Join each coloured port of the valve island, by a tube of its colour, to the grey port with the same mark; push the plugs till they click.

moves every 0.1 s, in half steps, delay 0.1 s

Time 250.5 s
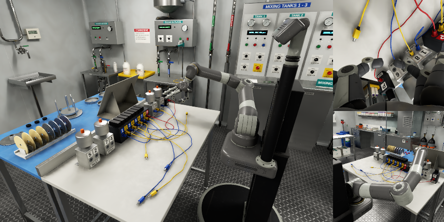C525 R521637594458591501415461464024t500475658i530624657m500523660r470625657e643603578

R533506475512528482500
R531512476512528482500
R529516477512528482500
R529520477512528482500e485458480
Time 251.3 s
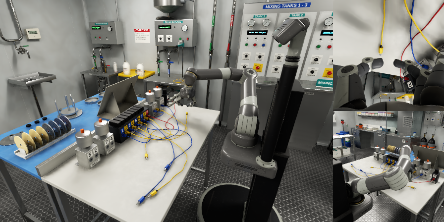C525 R535644584491595530400490501024t500475658i530624657m500523660r470625657e640582568

R513540490505510491500
R505530496
R502516499
hold
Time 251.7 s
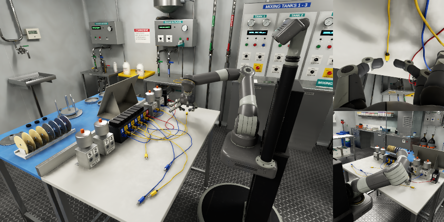C525 R539653582500594535401496511024t500475658i530624657m500523660r470625657e637580568

hold
R500512504t500504500m500496500e499512509
R499524509t500502500i500499501m500497499r500499501e499518513
R500532511500502500500t500503500i500501500m500497500r500499500e498518512
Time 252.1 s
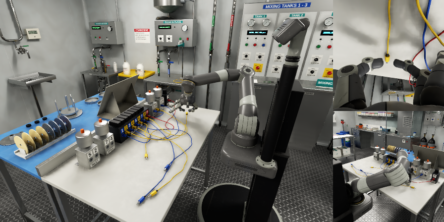C525 R539654583500594535401496510023t500476658i530624657m500522660r470625657e637582569

R501532508t500501500i500499500m500498499r500499501e498518510
R502530506t500502499i500497503m500495498r500496504
R502524504t500499500i500500499m500499500r500501500
R500516500t500502499i500502498m500497499r500498502
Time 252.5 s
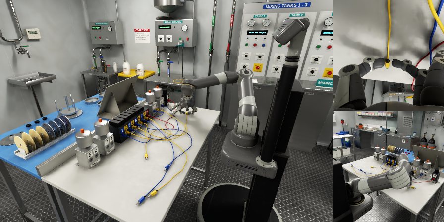C525 R539661585501594535401496511017t500478658i530621660m500518659r470624658e636585571

R500510500t500501500i500504496m500502501r500502498
R500508500i500504496
Ri500504496m500502501
Rt500500501i500504495
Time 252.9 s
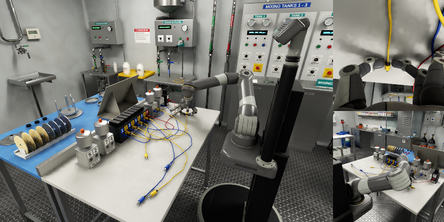C525 R539663585499594535401495511015t500479657i530622660m500518659r470623659e637587572

Rr500503497
Rt500504501i500504496m500496501r500502498
Ri500503497
Rt500504500m500495500
Rt500504500m500494499
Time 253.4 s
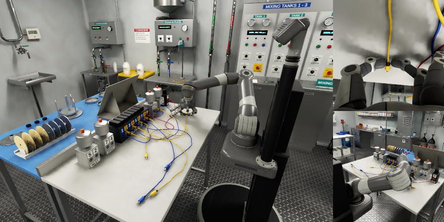C525 R539663585499594534401495511010t500482658i530622659m500515661r470622659e637587572

Rm500494499
Rt500503500m500495500
Rt500503500m500495500
Rt500499500m500499500
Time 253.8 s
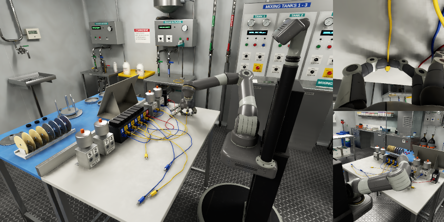C525 R539663585499594534401495511001t500485658i530622659m500510660r470622659e637587572

Rt500502499i500501500m500496498r500501499
Ri500497503r500497502
Ri500494505m500496498r500495504
Ri500493506r500496503
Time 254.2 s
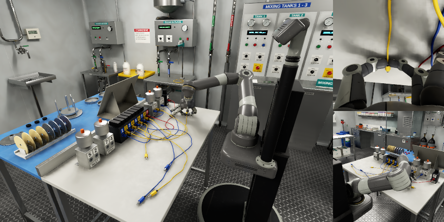C525 R539664585499594534401495511000t500485657i530623659m500509660r470618663e637587572

R500502500i500492506r500499501
R501492502i500492506
R501480502r500501499
R500484500i500492506
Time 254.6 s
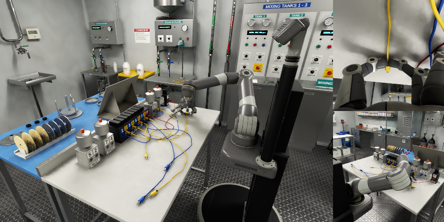C525 R539662585499594534401495511000t500485657i530618663m500509660r470614666e637587571

Ri500493505m500497498r500501499
Rr500499500
Ri500497502
R501496502500498500500r500498501
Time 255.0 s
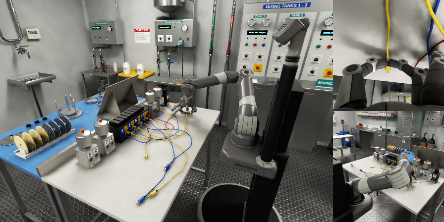C525 R539661585500594535401496511000t500485657i530612667m500509660r470613666e636585571

R498474505498492501500t500503499i500496502m500495497r500495503
R495454509498484501500i500495503m500496498r500492505e514490492
R491454510497476503500i500494504m500495497r500492505e517498495
R487468514497472503500i500492505m500494497r500492505e522508500
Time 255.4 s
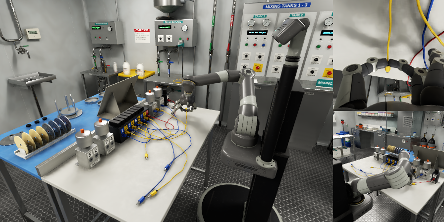C525 R538654586496594533400495502000t500486658i530608669m500509660r470607670e638584570

R486480517497470503500t500504498i500492504m500493496r500493504
R481486521497470503500m500492496r500494503
R481490521496470506500t500505498i500495502r500495502
R479494522496470506500i500496502r500496502
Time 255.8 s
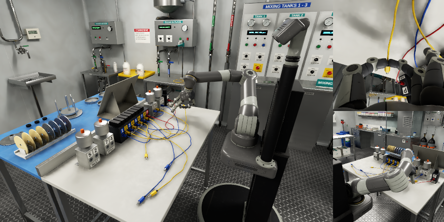C525 R534649590486595529402492479000t500486658i530599674m500508660r470599675e642586570

R479496522498470505500i500496502r500497501
R476498521497470503500e500528515
R476502521495470504500
R477504523496470506500
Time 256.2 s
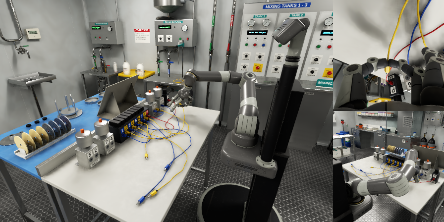C525 R529649595477595521410488457000t500486658i530595676m500508660r470595676e643591572

R476504521498470505500
R476504521498470505500
R476506519496470506500
R476504519496470506500e485528515
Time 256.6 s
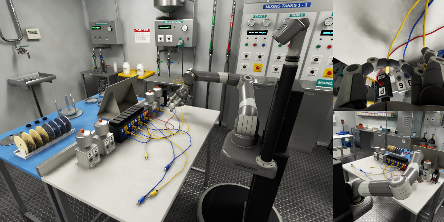C525 R523650599470594512424484438000t500486658i530595676m500508660r470595676e642597575

R476504519497470503500e480528515
R474506520497470503500
R474506520498470505500
R473506518498472505500
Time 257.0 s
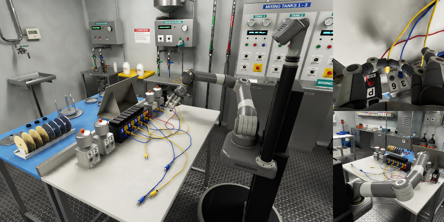C525 R517651603465594502441479422000t500486658i530595676m500508660r470595676e637602579

R471508519498476505500
R467508519497480503500
R470504517499488503500
R479500511
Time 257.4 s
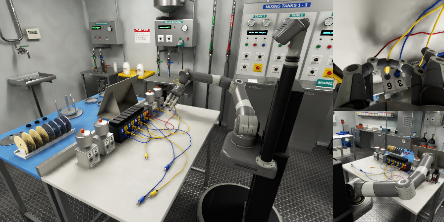C525 R511653607463592493456476413000t500486658i530595676m500508660r470595676e630605581

R489498505t500504498m500494497
Rt500502499i500503498m500496498r500503499
R500500500i500507497r500507497
R500500500500500500500i500509496r500509496
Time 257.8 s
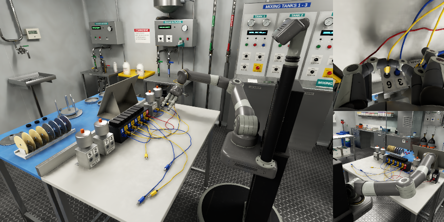C525 R508653608462592493457476413000t500486658i530596675m500508660r470597675e627606581

R500500500i500508496r500508496
hold
hold
R502498499i500502499r500502499
R505498496498500501500e503508503
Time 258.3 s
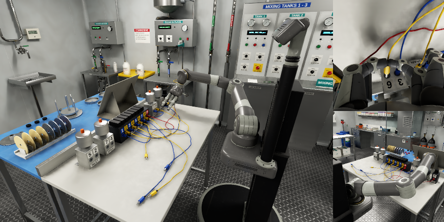C525 R508653608462592493457476413000t500486658i530605671m500508660r470605671e627606581

R508498494496498500500
R508500499489498500500
R504500500481496502500
R503500501475496502500
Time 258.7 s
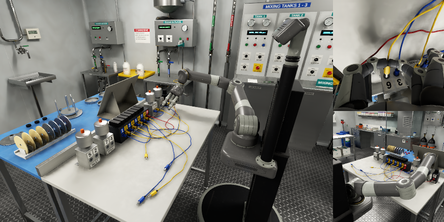C525 R510652608462592489458472414000t500486658i530607670m500508660r470607670e627607582

R503500503470496502500
R505500502468494503500
R505500502468494503500
R503500501473496503500t500503499m500496498
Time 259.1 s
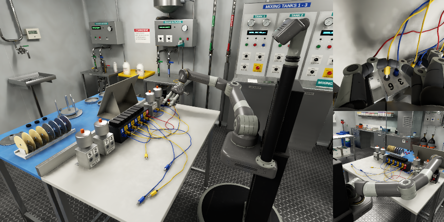C525 R511652608461586468462453420000t500486658i530607670m500508660r470607670e623611583

R502498499479496502500t500503498i500498501m500495497r500499500
R502500499485496500500t500502499i500499500m500496498e481514502
R502500499491498499500
R500500500496500500500i500501499r500501499
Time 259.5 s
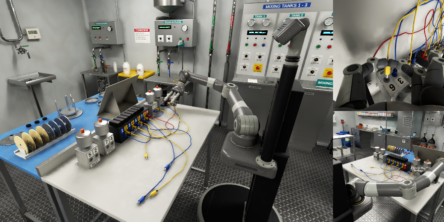C525 R511652607461579453465440428000t500486658i530605671m500508660r470606671e618614584

hold
R500500500
hold
hold
R494502501499498498500
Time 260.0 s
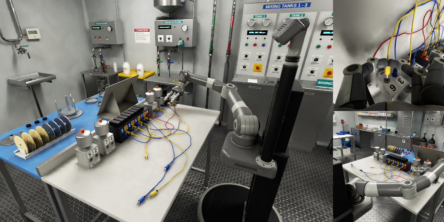C525 R511652607461578451465438430000t500486658i530606670m500508660r470607670e617615584

R484506503498496496500
R470510506497492493500
R463512509496490491500
R466508508t500503499i500501500
